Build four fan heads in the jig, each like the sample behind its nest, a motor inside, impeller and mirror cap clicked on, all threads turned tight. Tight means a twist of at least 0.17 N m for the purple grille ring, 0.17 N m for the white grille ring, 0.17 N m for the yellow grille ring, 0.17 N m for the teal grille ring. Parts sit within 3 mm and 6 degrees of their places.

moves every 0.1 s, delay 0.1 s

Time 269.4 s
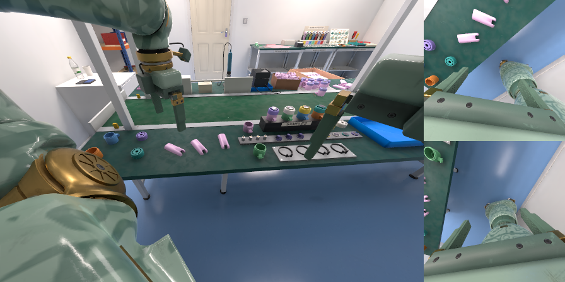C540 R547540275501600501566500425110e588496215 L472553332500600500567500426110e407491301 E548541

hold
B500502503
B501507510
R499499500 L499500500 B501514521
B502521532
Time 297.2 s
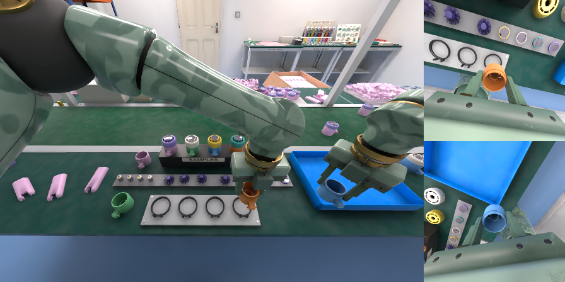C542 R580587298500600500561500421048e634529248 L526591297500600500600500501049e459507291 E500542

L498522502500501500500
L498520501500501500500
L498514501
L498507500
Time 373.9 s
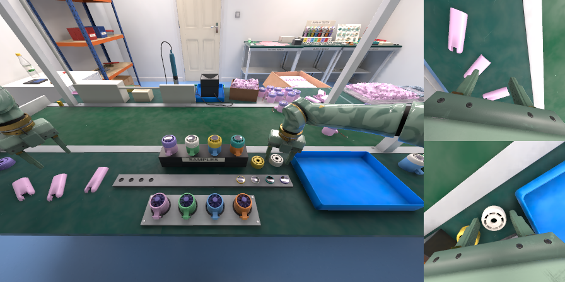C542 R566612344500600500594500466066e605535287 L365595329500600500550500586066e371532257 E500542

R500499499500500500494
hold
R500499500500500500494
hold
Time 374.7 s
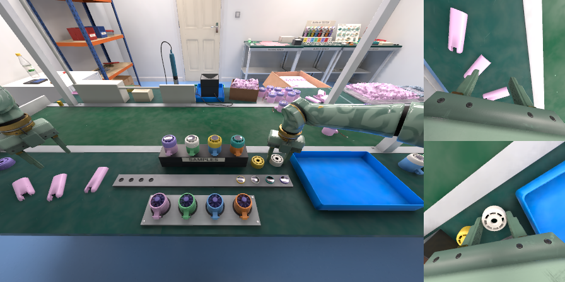C542 R566612343501600500594499466050e605535287 L365595329501600500550500586066e371532257 E500542

R499479495500497500500
R495472482500488500500
R491471467500479500500
R488476454500471501500
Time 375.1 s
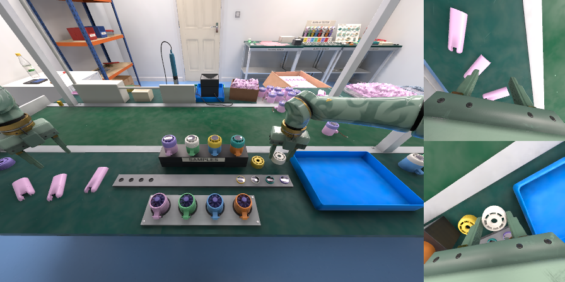C542 R564601334501600501599499486050e609528283 L365595329501600500550500586066e371532257 E500542

R486484448499466501500
R485488444499464500500
R484488444499463500500e512487484
R485488446499465500500e509486486
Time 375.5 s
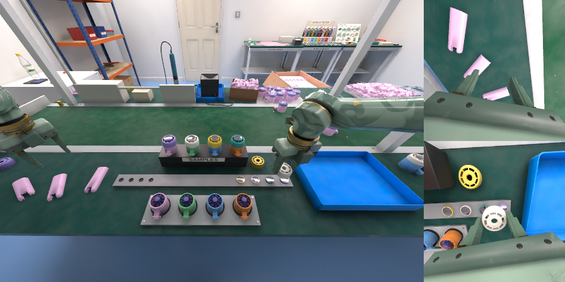C542 R558596315500600501595499531050e616523275 L365595329501600500550500586066e371532257 E500542

R486489450499468501500
R490492460499474501500
R493495473499482500500
R496497486499491500500
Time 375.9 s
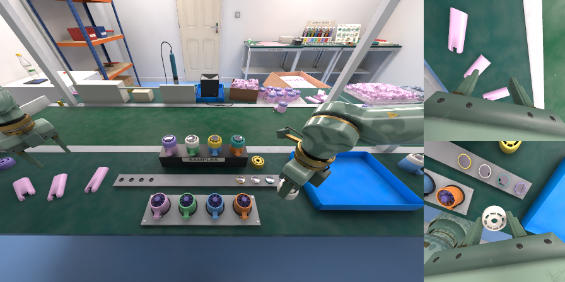C542 R554593299500600501577499563050e619520271 L365595329501600500550500586066e371532257 E500542

R498499494
hold
hold
hold
B500505500
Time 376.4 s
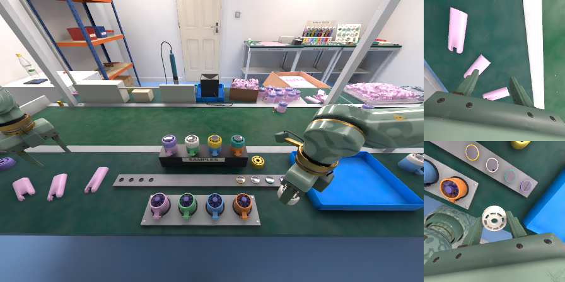C542 R553593297500600500576500565050e619520271 L365595329501600500550500586066e371532257 E500542

B500514500
R499499500 B500525500
L498501499500500500500 B500535500
B500543500
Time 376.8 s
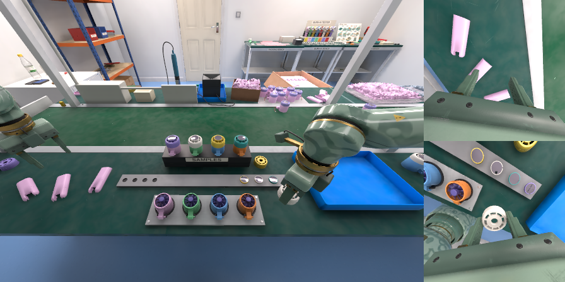C542 R553593297500600500576500565050e616520271 L365595329500600500550500586066e368532257 E500542

B501551500
L499500500 B501556500
B500560500
B500561501
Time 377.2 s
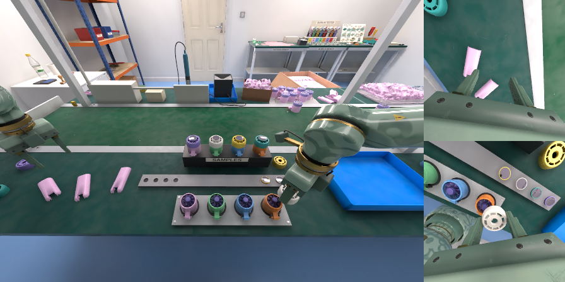C542 R553593297500600500576500565050e615520271 L365595329500600500550500586066e367532257 E500542

B500561501
B501559500
B500555500
B500549500
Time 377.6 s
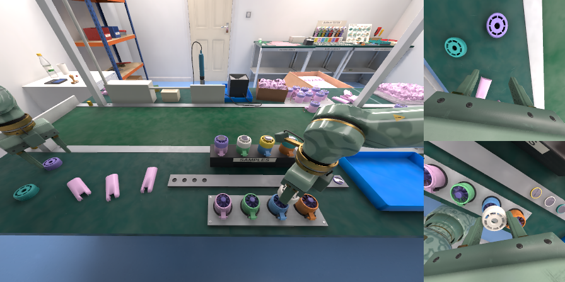C542 R553593297500600500576500565050e616520271 L365595330500600500550500586066e368532257 E500542

B500543500
B501534500
B500524500
B500513500
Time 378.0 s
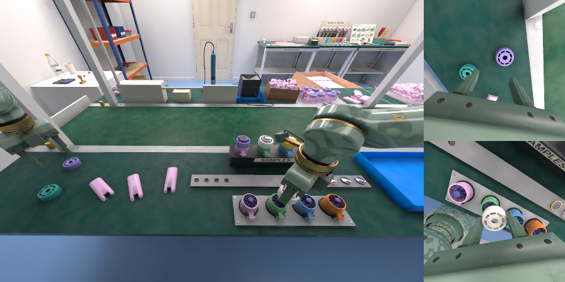C542 R554593297500600500576500565050e619520271 L365595330500600500550500586066e371532257 E500542

hold
hold
hold
hold
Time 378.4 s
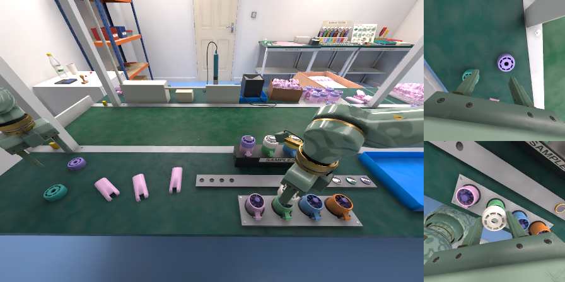C542 R553593297500600500576500565050e618520271 L365595330500600500550500586066e371532257 E500542

hold
L501504506
L502510513
L503517519
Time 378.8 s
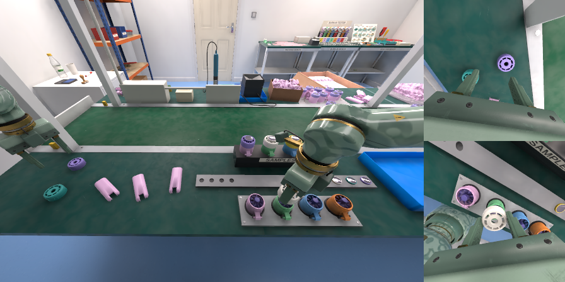C542 R553593297500600500576500565050e619520271 L366597332500600500550500586066e372532261 E500542

L503521521
L502520516
L501516508
L500509502
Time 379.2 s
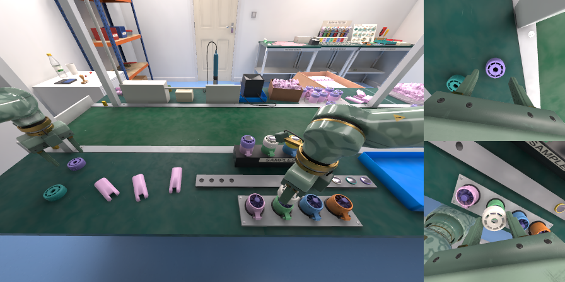C542 R553593297500600500576500565050e619520271 L366605339500600500550500586066e377536268 E500542

hold
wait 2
L500499499
hold
hold
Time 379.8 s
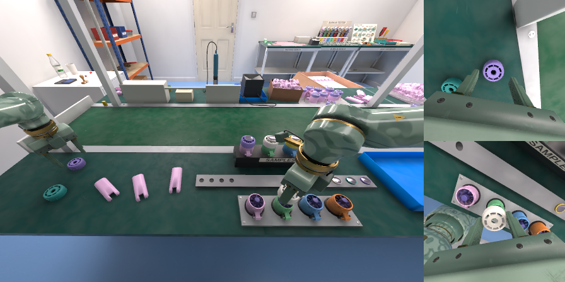C542 R553593297500600500576500565050e619520271 L366606339500600500550500586066e377536268 E500542

L499507499
L497514498
L497518498
L499516499
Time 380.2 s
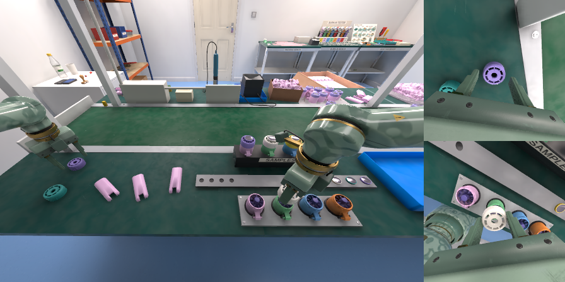C542 R553593297500600500576500565050e619520271 L366611338500600500550500586066e377538269 E500542

L500509500
hold
hold
L501499499500500500494
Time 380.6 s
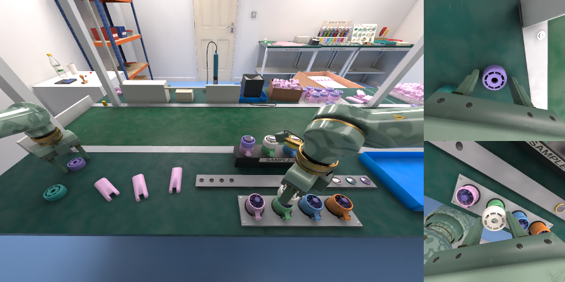C542 R553593297500600500576500565050e619520271 L366613338500600500550500586066e377539269 E500542

hold
L500499499500500500494
hold
L500499500500500500494
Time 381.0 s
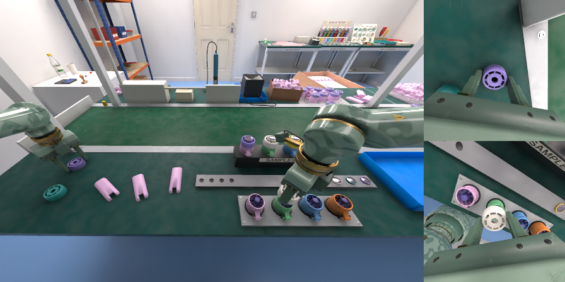C542 R553593297500600500576500565050e619520271 L366613338500600500550500586054e377539269 E500542

hold
L500500499500500500494
L500500499
L500498499
R501501498500498500500e496487498 L500489500
R503503497500496500500e494477496 L501478499
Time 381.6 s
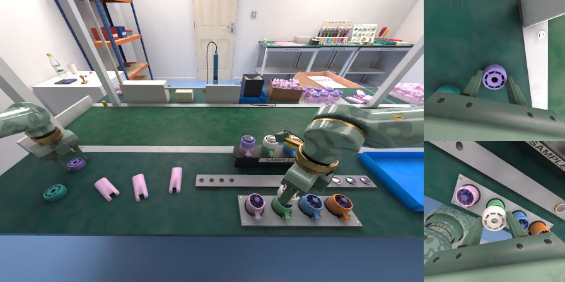C542 R553593297500600500576500565050e618518271 L366613338500600500550500586049e377539269 E500542

Re493480497 L505465497
L513459495500502500500
L530468490500504500500e493482486
L545483484500505500500
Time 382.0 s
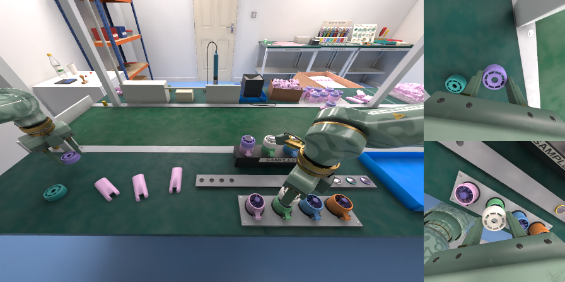C542 R554594297500600500573500568050e616513270 L369599337500600501552499586049e375532264 E500542

L553493481499506500500
L555498480499506499500
L555499480499506499500
L556499480500506499500
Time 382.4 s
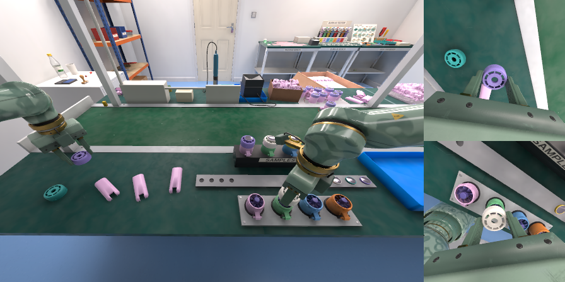C542 R554594297500600500573500568050e616513270 L391596330500600500559500581049e372530260 E500542

L556499480500507499500
L556499480499507499500e507489509
L556499480499506499500
L556499480499506499500
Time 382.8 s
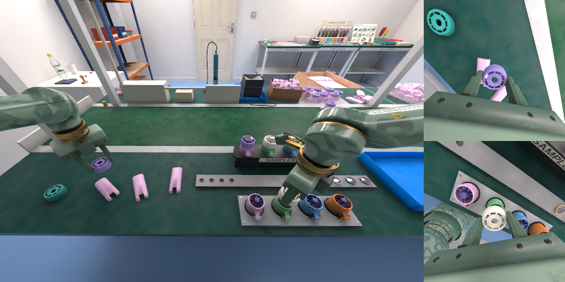C542 R554594297500600500573500568050e616513270 L416596321500600500567500575049e375526263 E500542

L556500480500507499500
L556500480500507499500
L556500481500506500500
L556499481499506500500
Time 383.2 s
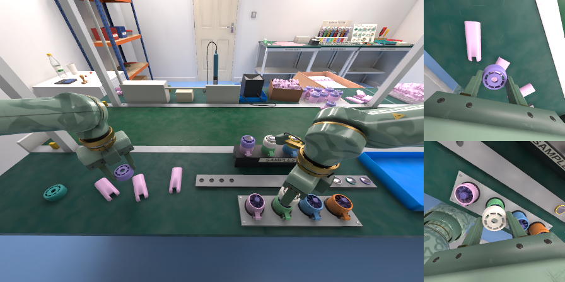C542 R554594297500600500573500568050e616513270 L436596314500600501572500569049e382522272 E500542

L557499480499507499500
L556499480500507499500
L555499481500506499500
L555500480500506499500
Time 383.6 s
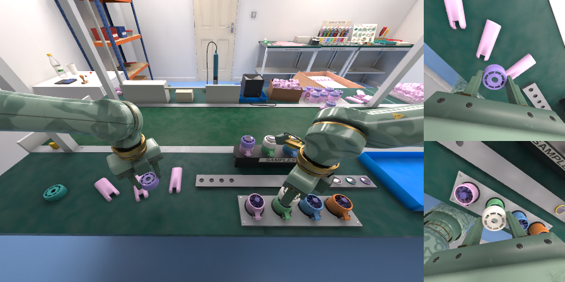C542 R554594297500600500573500568050e616513270 L459595307499600501578500562049e397517283 E500542

L554500481500506499500
L550499482500506499500
L540499486499504499500
L527500490499503499500
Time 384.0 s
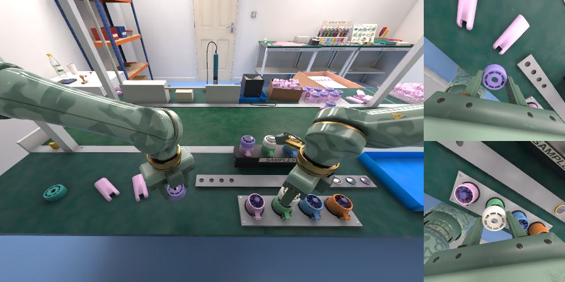C542 R554594297500600500573500568050e616513270 L480595299500600501583500555049e415514291 E500542

L514500495
hold
hold
hold
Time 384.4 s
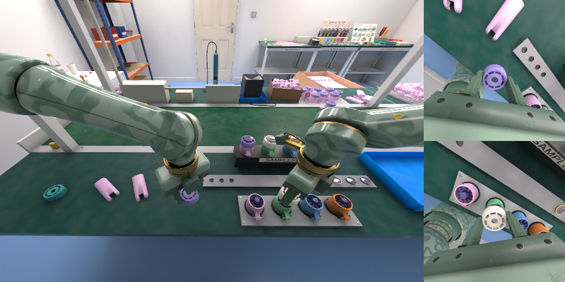C542 R554594297500600500573500568050e616513270 L485595297501600500584500554049e418514292 E500542

R501505500
R501511501
R501515501
R500515500
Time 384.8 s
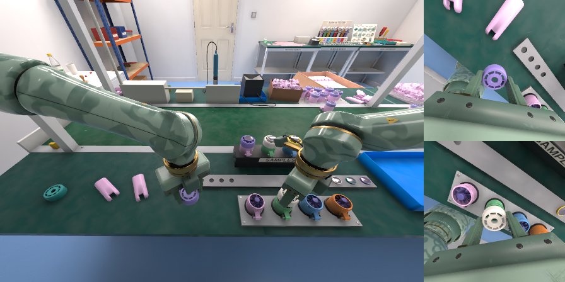C542 R554599297500600500573500568050e616515271 L485595297501600500584500554049e418514292 E500542

R500513499
R500509499
R500505499
R500505500500504500500
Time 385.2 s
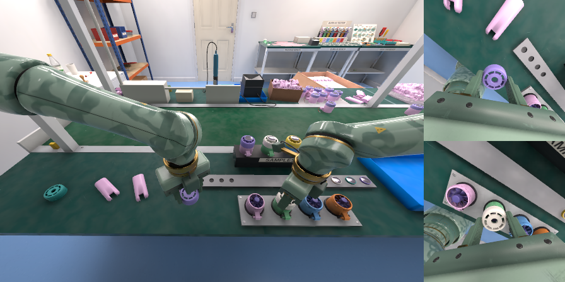C542 R554601297500600501573499568050e616517273 L485595298501600500584500554049e418514293 E500542

R500504500500524500500
R500504500500545500500
R500504501500557500500
R500504501499560500500
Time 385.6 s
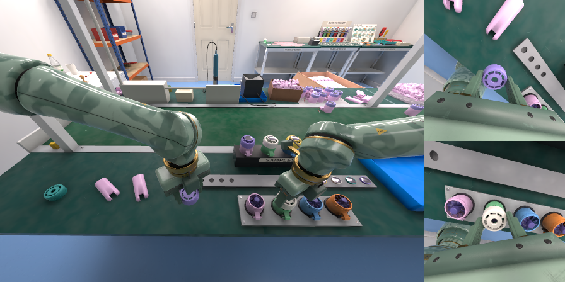C542 R554601297500600501597500522050e617519273 L485595298501600500584500554049e418514293 E500542

R500504500499561500500e502508501
R500504500500560499500
R500504500500561499500
R501504500500561499500
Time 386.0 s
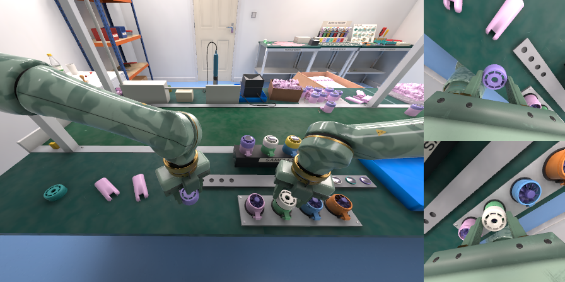C542 R554601297500600500580500441050e618522273 L485595298501600500584500554049e418514293 E500542

R501504500500561499500
R500504500500561499500
R500504500500561499500
R500503500499561499500e502509501
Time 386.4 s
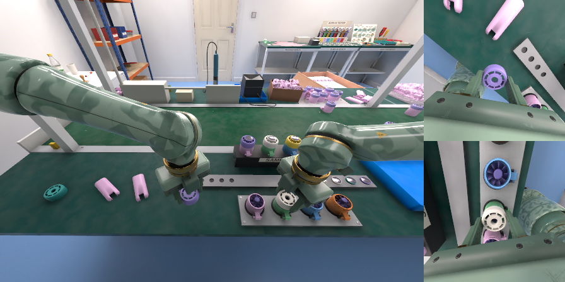C542 R554601297501600500507500400050e619527273 L485595298501600500584500554049e418514293 E500542

R500503500499560500500
R500503500500561499500
R500503500500561499500
R500503500500561499500e502508500
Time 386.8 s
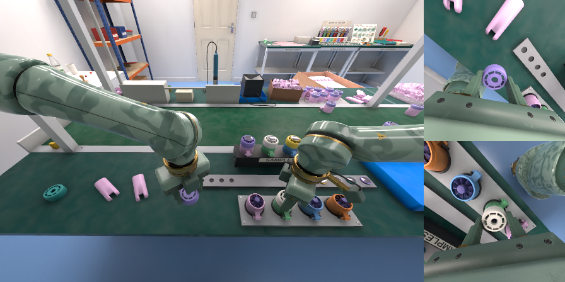C542 R554601297501600500429500430050e620530273 L485595297501600500584500554049e418514293 E500542

R500503500500561500500
R500503500500561500500
R500503500499560499500
R500503500499560499500
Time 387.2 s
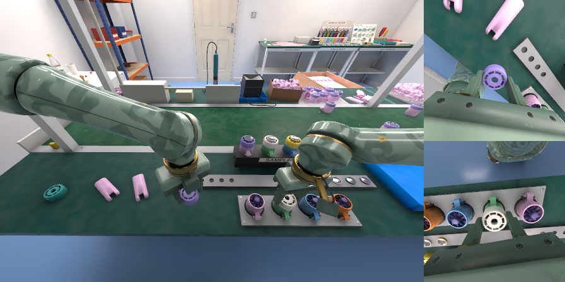C542 R554601297500600500400500507050e621534272 L485595297501600500584500554049e418514293 E500542

R500503500500561499500
R500503500500561499500e501509500
R500503500500561499500
R500503500499560499500
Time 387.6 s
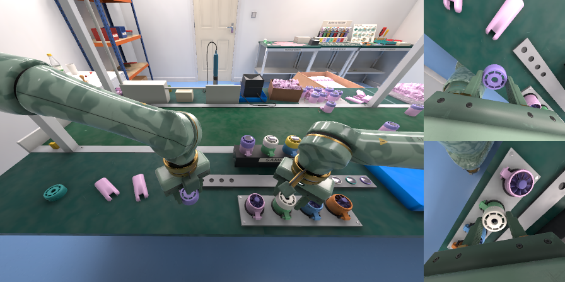C542 R554601297500600500441500581050e622538272 L485595297501600500584500554049e418514293 E500542

R500503500499560499500
R500503499500561499500e502510499
R500503499500561499500
R500502500499559500500
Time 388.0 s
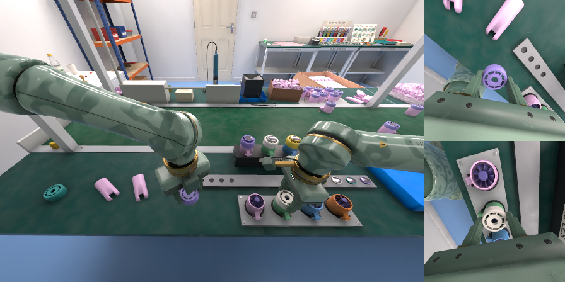C542 R554601297500600501522499598050e622542272 L485595297501600500584500554049e418514293 E500542

R500502500499546500500
R500502500500533500500e500513499
R500502500500526500500e497533498
R500502500500524500500e495551496
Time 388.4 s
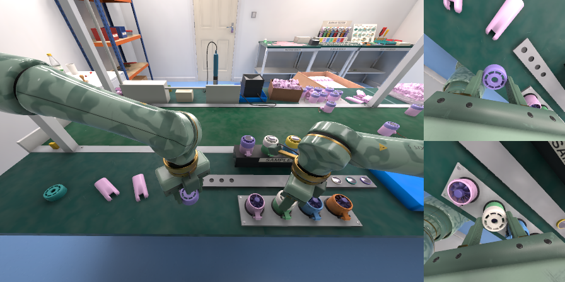C542 R554601297500600501569499573050e622549271 L485595297501600500584500554049e418514293 E500542

R500502500500523500500e492553495
R499502500500515500500
hold
hold
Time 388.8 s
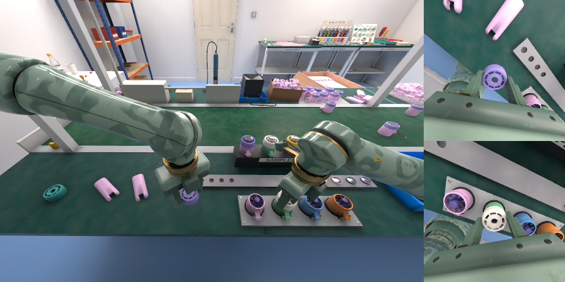C542 R554601297501600501583499556050e620562270 L485595297501600500584500554049e418514293 E500542

R500502500500501501500
hold
hold
R499502500500500500510
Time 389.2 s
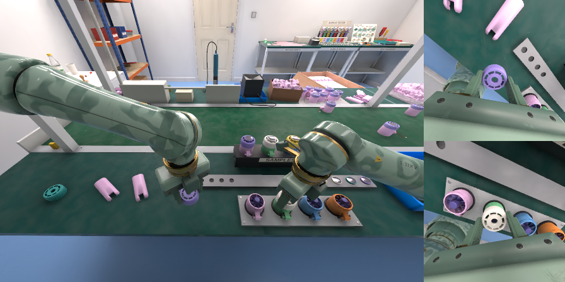C542 R555601297500600501583500555050e620562270 L485595297501600500584500554049e418514293 E500542

hold
hold
hold
R500499499500496500500
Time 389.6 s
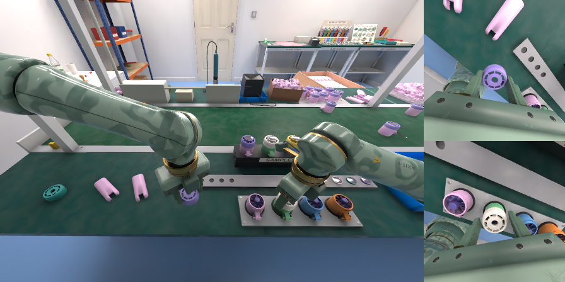C542 R554602297500600501583500555060e620562270 L485595297501600500584500554049e418514292 E500542

R500499499500476500500
R500500500500454501500
R500500500500443501500
R500499499500441501500
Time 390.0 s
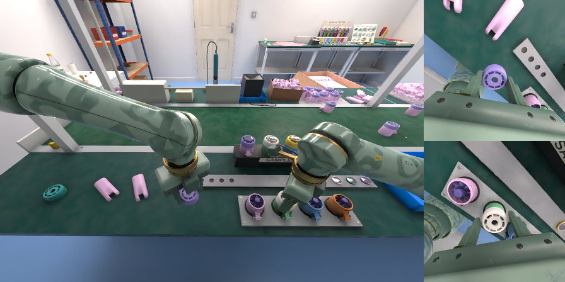C542 R554602297499600500543500590060e621559270 L485595297501600500584500554049e418514292 E500542

R500499499500440500500
R500499499500440500500
R500499500500441501500
R500499500500440501500
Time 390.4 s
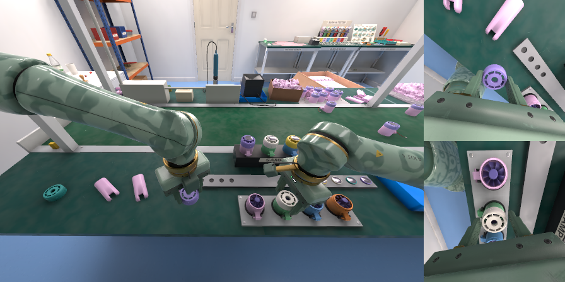C542 R554602297500600500460500591060e622553270 L485595297501600500584500554049e418514292 E500542

R500500499500440501500
R500500499500441501500
R500499499500441501500
R501499500500440501500
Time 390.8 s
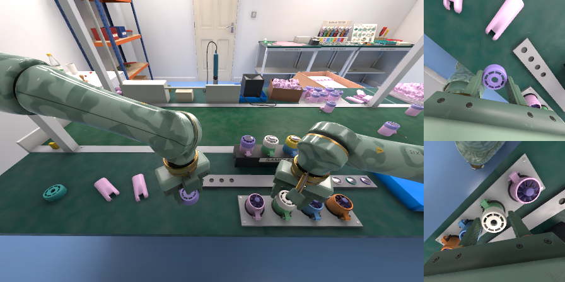C542 R554602297500600499404500530060e622549271 L485595297501600500584500554049e418514292 E500542

R500499500500440501500
R500500500500441501500
R500500499501440501500
R500499499501440501500
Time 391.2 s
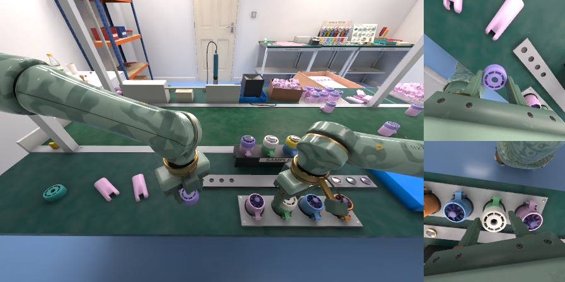C542 R554602297500600500422500438060e622545271 L485595297501600500584500554049e418514292 E500542

R500499499500440501500
R500499500500441501500
R500500500500440501500
R500499500500440501500e499487501
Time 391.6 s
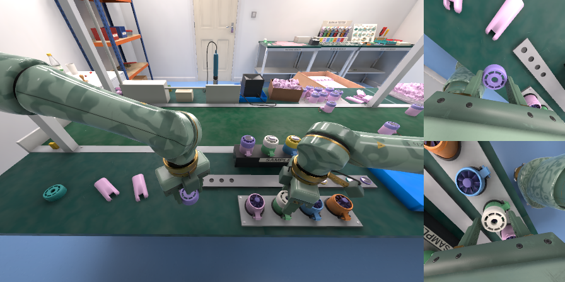C542 R554602297500600500496500400060e622541272 L485595297501600500584500554049e418514292 E500542

R500499499500440501500
R500499500500440501500
R500500499500440501500
R500500500500441501500
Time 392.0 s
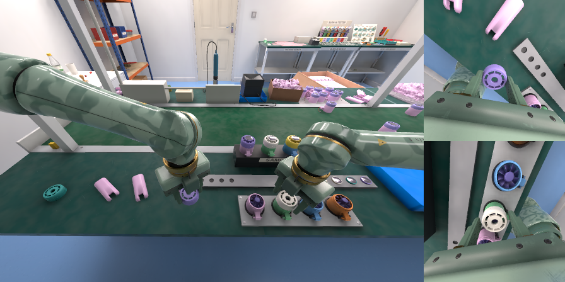C542 R554602297500600500573500432060e622536272 L485595297501600500584500554049e418514292 E500542

R499499499500441501500
R500499500501441501500
R500500499501440501500
R500500499500440500500e498488501
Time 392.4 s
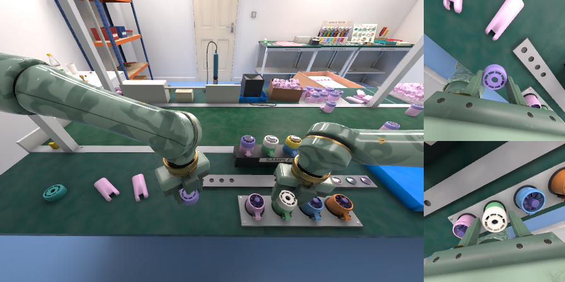C542 R554602297500600501600500499060e621533272 L485595297501600500584500554049e418514292 E500542

R500499500500441500500
R500499500500446501500e495484501
R500499499500464501500
R500499499500485500494
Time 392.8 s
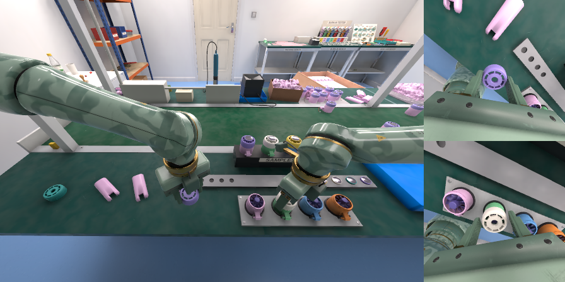C542 R554602297499600500575500566060e620528272 L485595297501600500584500554049e418514292 E500542

hold
R500500500500500500494
hold
R500499500501500500494
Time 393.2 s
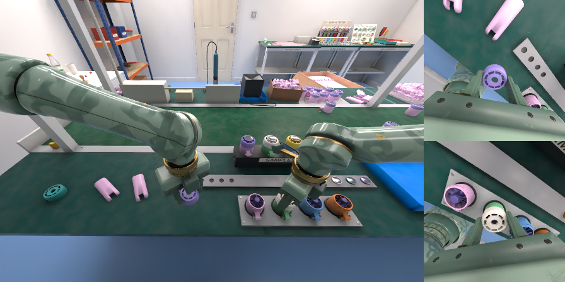C542 R554602297500600500573500568050e620527272 L485595297501600500584500554049e418514292 E500542

hold
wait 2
R500501500
R500502500500504500500
R500503500500524500500e499501501
